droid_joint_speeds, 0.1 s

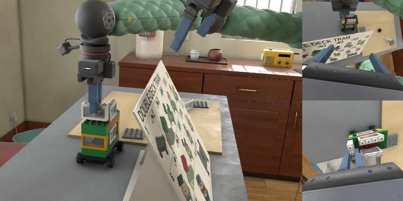R joints 98 -8 -98 38 -78 90 65, 984 206 161, 0 0 -100, -33 -94 0, 14. L joints 96 60 -72 103 105 -83 6, 789 305 349, 26 -43 -87, -67 -73 16, 110. Torso joints 603. Base. Camera 997 1031 440, -17 -94 -30, -99 16 5

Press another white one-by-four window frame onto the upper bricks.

[-0.03, 0.01, -0.01, 0.01, -0.01, -0.03, 0.01, 1.00, 0.00, 0.00, 0.00, 0.00, 0.00, 0.00, 0.00, 0.00, 0.000, 0.000, 0.000, 0.00]
